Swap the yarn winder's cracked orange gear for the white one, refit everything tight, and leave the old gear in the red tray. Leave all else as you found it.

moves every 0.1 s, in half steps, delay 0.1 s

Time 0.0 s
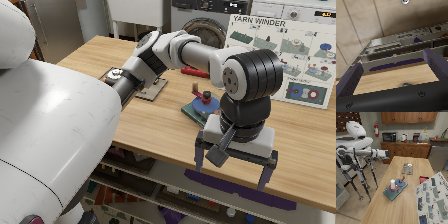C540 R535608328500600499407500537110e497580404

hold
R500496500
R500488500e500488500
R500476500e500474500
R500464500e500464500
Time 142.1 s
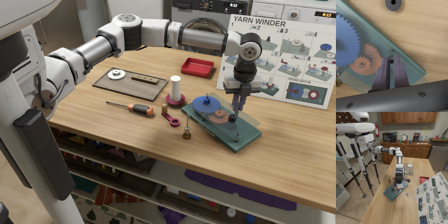C540 R564647427500600500596500527009e475581439

R500500500500378500500
R500500500500386500508
R500500500500428500500
R500500500500472500500
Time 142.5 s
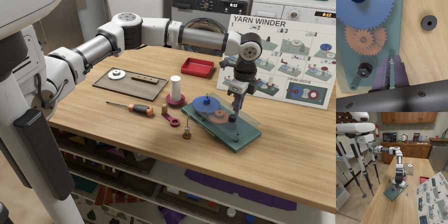C540 R564646427500600500552500585009e475580438

hold
hold
hold
R500500500500552500500
R500500500500600500500
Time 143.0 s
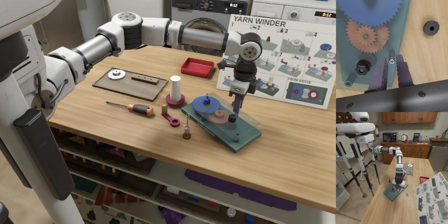C540 R564646427500600500553500585017e475580438

R500500500500620500500
R500500500500622500500
R500500500500622500500
R500500500500622500500
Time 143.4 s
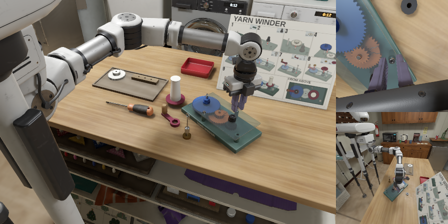C540 R564646427500600500599500513017e475580438

R500500500500622500500
R500500500500622500500
R500500500500622500500
R500500500500622500500
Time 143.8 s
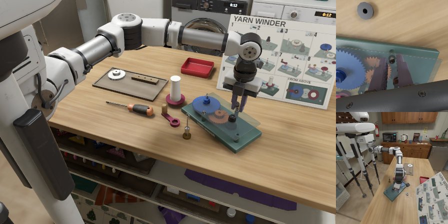C540 R564647427500600500572500430017e475581439

R500500500500622500500
R500500500500622500500
R500500500500622500500
R500500500501622502500e500510500
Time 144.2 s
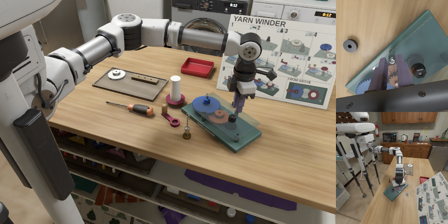C540 R564647427500600500490500400017e475581439

R500500500501622502500
R500500500500622500500
R500500500500622500500
R500500500500622500500
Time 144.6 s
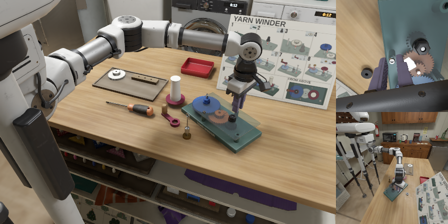C540 R564647427500600500416500446017e475582439

R500500500501622502500
R500500500501622502500
R500500500500622500500
R500500500500614500491
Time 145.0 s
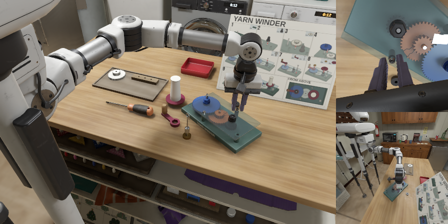C540 R564647427500600500410500543017e475582439

R500500500500572500500
R500500500500528500500
hold
hold
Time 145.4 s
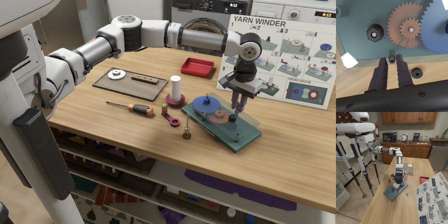C540 R564646427501600500428500570013e475582439

hold
R500500500501492502500
R500500500500452500497
R500500500500412500500
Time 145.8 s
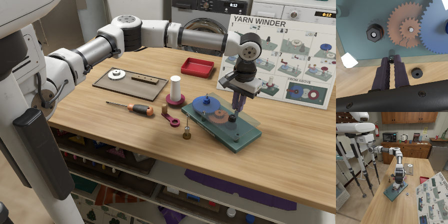C540 R564646427500600500419500559009e475582439

R500500500500392500500
R500500500500386500500
R500500500500386500500e498504501
R500500500500386500500
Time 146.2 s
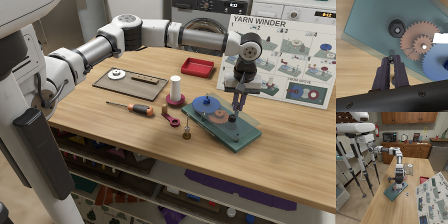C540 R564646427500600500400500491009e475582438

R500500500499386498500
R500500500501386498500
R500500500500388500500
R500500500500388500500
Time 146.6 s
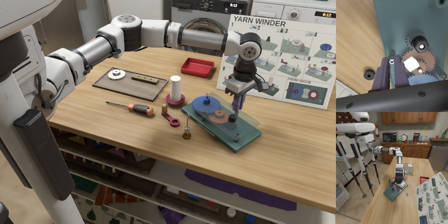C540 R564646427501600501440501420009e475581439

R500500500500386500500
R500500500500386500500
R500500500500386500500e500506500
R500500500500386500500
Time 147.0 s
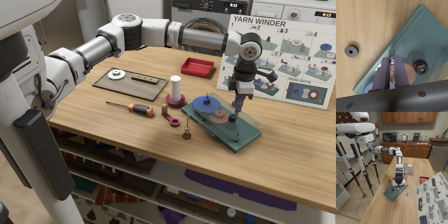C540 R564646427500600500529500404009e475581438

R500500500499386498500
R500500500502386499500
R500500500500388500500
R500500500500388500500
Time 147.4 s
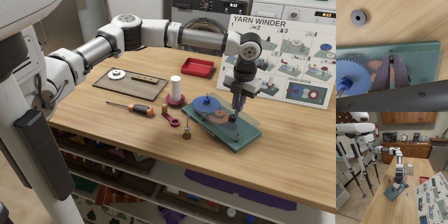C540 R564646427500600500590500457009e475581438

R500500500500386500500
R500500500500386500500
R500500500500386500500
R500498500502386499500e498502501
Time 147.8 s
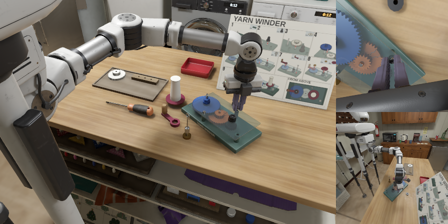C540 R564646427500600500596500529009e475580438

R500496500502386499500
R500498500499394498500
R500498500500434500500
R500500500500476500500
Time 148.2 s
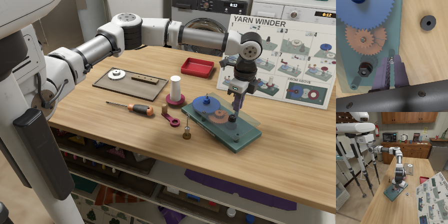C540 R564646427500600500545500589009e475580438

hold
hold
R500502500
R500504500500500500510
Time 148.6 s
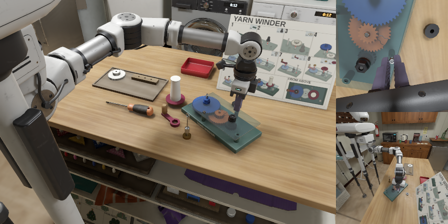C540 R564646427500600500544500590009e475580439

hold
hold
hold
hold
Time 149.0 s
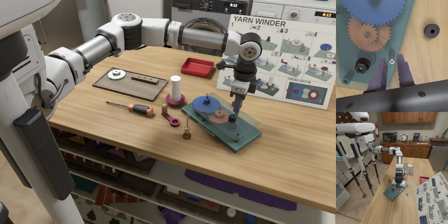C540 R564646427500600500544499590019e475580439

hold
R500488500
R500478500500504500525
R500478500500526500500
R498482501500550500500
R496482501500574500500
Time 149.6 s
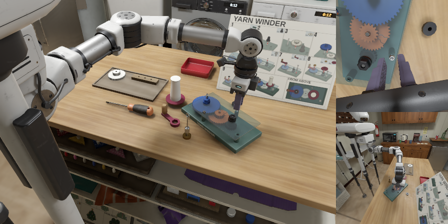C540 R564643427501600500555499583036e475578439

R495480503501590502500
R493480504501598502500
R489482505500600500500
R485484506500600500500
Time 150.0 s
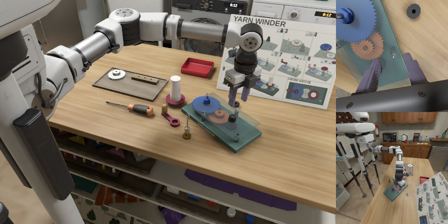C540 R563638427500600500595500532044e473577439

R486486508500600500500
R484488508501600502500
R482490509501598502500
R482490509500598500500
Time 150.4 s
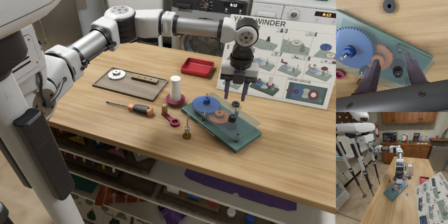C540 R559635429500600501588500452044e470575441

R482492509498600501500
R482494509501600502500
R482496509501600502500e484510508
R480494509500600500500e480508509
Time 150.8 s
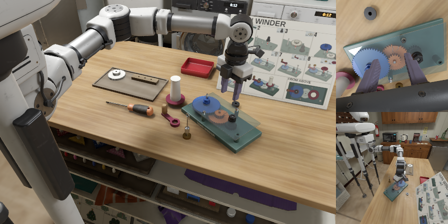C540 R555634431500600501533501405044e466576443

R480496509498600501500
R480498509500600500500
R480496511500600500500
R480500509501600502500
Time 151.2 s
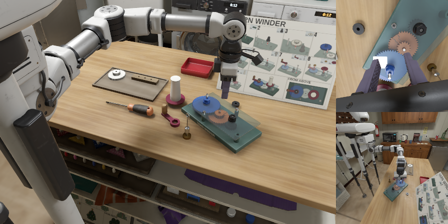C540 R551633433501600500469501405044e461576445

R480500509501598502500
R480500509501598502500
R480500509498600501500
R480500509498600501500
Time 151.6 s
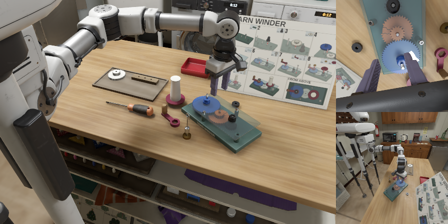C540 R547633435500600501413501450044e457577446

R480500509501600502500
R480500509501600502500
R480502509500600500500
R480506511500598500500
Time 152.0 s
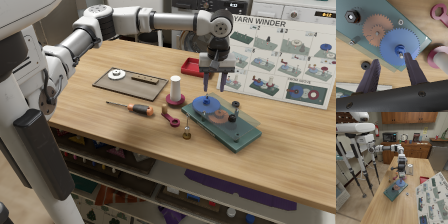C540 R543633437500600500402500522044e452577448

R482506509501592502500
R487508506501576502500e488510503
R493508504500556500500e492512502
R499506502500530500500e496506501
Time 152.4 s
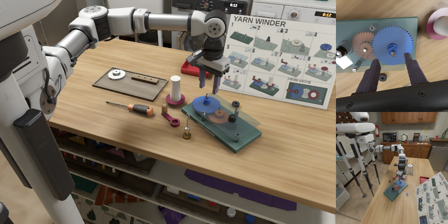C540 R539635439500600500433500574044e449579449

R500500500500510500500
hold
hold
R500532500500500500496
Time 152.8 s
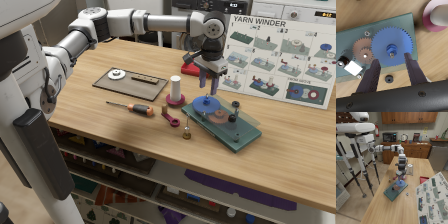C540 R539635439500600500439500580044e449579449

R502560499498500501500
R502564499
R502548499
R500526500
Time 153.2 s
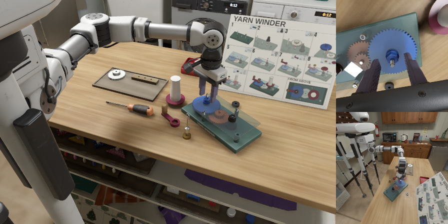C540 R539646439500600499439500580040e450585448

R500508500
hold
R498500501501500502475
hold
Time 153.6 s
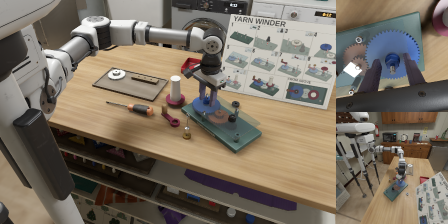C540 R539648439500600499439501580033e450585448

hold
hold
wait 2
R500482500
R500466500
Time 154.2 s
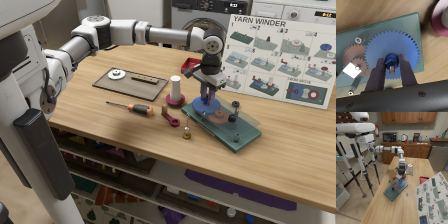C540 R539646439499600500439500580025e450585448

R502470499
hold
R500496500499500498500
hold
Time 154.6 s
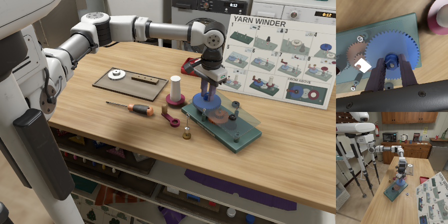C540 R539643439499600500439499580025e450583448

hold
hold
R500478500
R500458500
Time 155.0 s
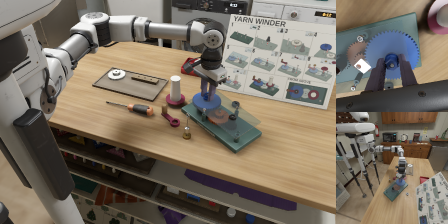C540 R539642439500600500439500580025e450582449

R500444500
R503444495
R518452481500494500500
R535462462500488500500
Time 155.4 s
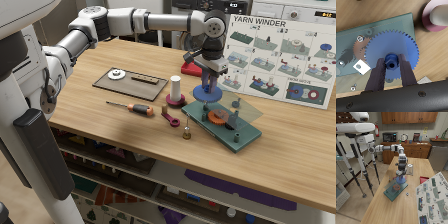C540 R540631438500600500439500579025e451576448

R550476445500484500500
R559490435498484499500
R563498432498484499500
R563502432499484498500
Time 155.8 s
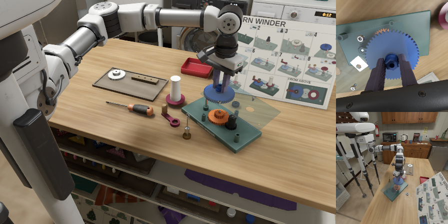C540 R553628424500600499429500571025e465574443

R563502432499484498500
R564506429499484498500
R564510429500484500500
R563512432500484500500
